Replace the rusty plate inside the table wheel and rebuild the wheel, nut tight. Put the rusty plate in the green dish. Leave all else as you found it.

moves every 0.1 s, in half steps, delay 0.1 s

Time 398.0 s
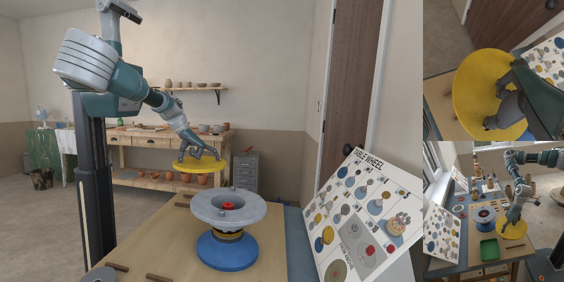C509 R483555445486599498596514523071t510508625i521542564m503645598r490538559l478538554e437479364

R491560534498536499500
R492574524497534501500
R498580515500534500500e519566533
R500584512500534500500
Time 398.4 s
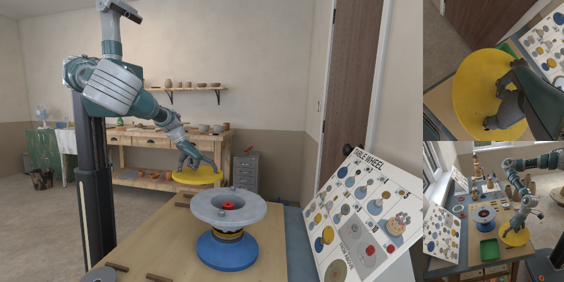C509 R482568451485599501599515498071t510508625i521542564m503645598r490538559l478538554e446491372

R501584510499532497500
R501578510498530499500
R500568507498524499500e501552529
R500550507498514499500e501534522
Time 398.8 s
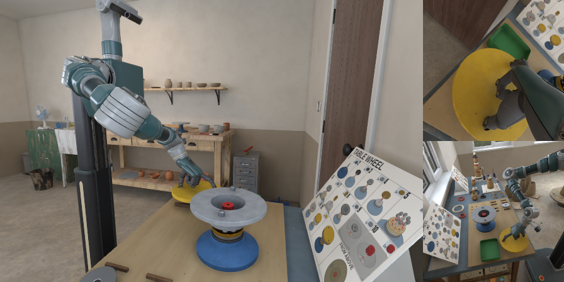C509 R482585453486599504596515476071t510508625i521542564m503645598r490538559l478538554e448505379

R498534503499506497500e500518512
R498518503e500510504
hold
hold
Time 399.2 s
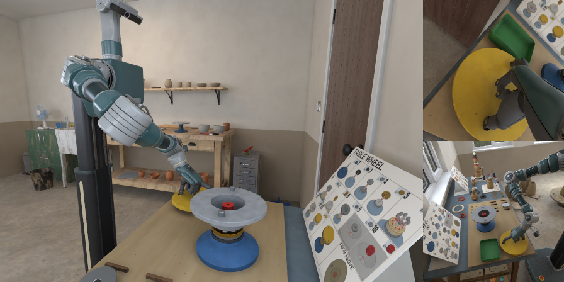C509 R482591453487599505595514472071t510508625i521542564m503646598r490538559l478538554e448510382

hold
Rt506499501m500500501
Rt511493501m500500501
Rt511497502
R499500502t510499501m500499500
Rt505497500
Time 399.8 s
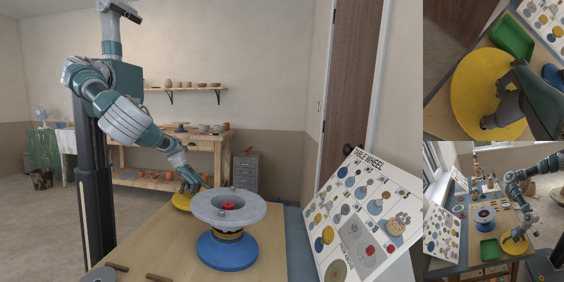C509 R482591453487599505595514472076t518503626i521542564m503646598r490538559l478538554e448510382

Rt498493499
Rt494490498
R498500503499502502500t495492498
Rt497494498
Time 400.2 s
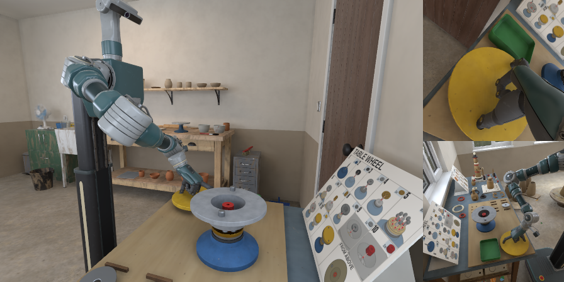C509 R482591453487599505595514472081t519498626i521542564m503646597r490538559l478538554e448510382

R498500503500500500500t498498499
Rt497502499
Rt497508500
Rt498510501
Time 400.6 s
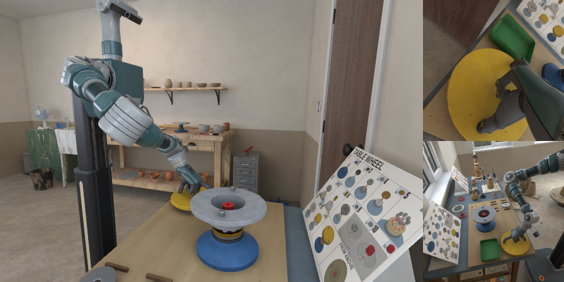C509 R482592453487599505595514472084t516495625i521542564m503646597r490538559l478538554e448510382

Rt498510502
R500500500t498507502
Rt498504501
R501500498
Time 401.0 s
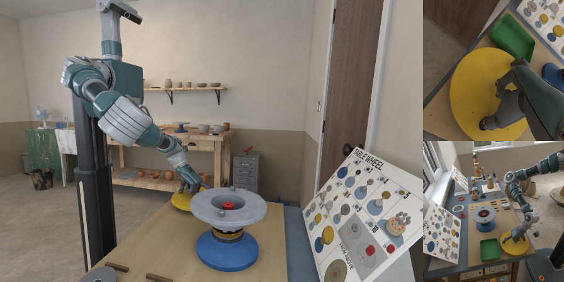C509 R482592453487599505595514472076t514503626i521542564m503646597r490538559l478538554e448510382

R500500500t498499500
Rt499498500
Rt499496499
Rt499494499
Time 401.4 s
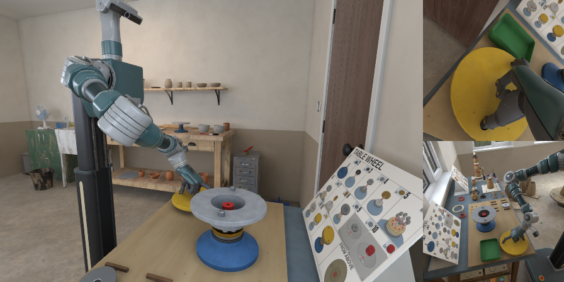C509 R482592453487599505595514472077t512502626i521542564m504646597r490538559l478538554e448510382

R498490503t497494498
R497474505t496494498
R497454505t496496498
R495452504t497499499
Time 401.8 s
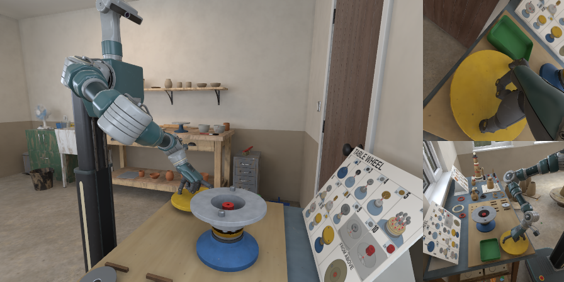C509 R482588453487599505595514472082t509497624i521542564m503646597r490538559l478538554e448509382

R498470503t504501501
Rt510500501
Rt511498501
Rt508498500i500499501
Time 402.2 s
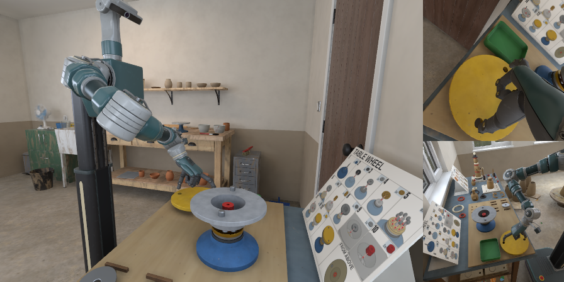C509 R482583453487599505595514472083t515496625i521542564m503646597r490538559l478538554e448507380

Rt503498500i500495517m500488509
Rt499497499i500505546m500449518r500500502l501500501
Rt496495498i498539559m501414500r500501504
Rt496495498i498565542m503416469r500502506l501501503
